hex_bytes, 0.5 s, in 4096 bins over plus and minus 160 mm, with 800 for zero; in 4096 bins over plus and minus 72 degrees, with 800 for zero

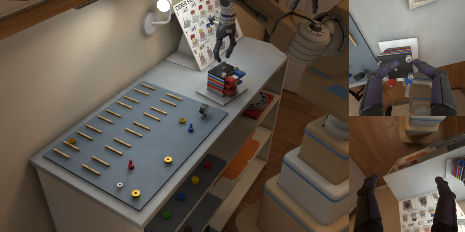R 500 605 1410, 0 100 0, -84 0 -54, 126, tips 0 -74 146, 0 74 147. L 193 734 1304, 0 100 0, 74 0 67, 30, tips 0 22 146, 0 -25 147. Base. Camera 871, 0 62 78, 100 0 0

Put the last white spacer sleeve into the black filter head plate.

8008087FF8008008000008008008008008008006D030875C806803705CAB80080080080082B802800800800
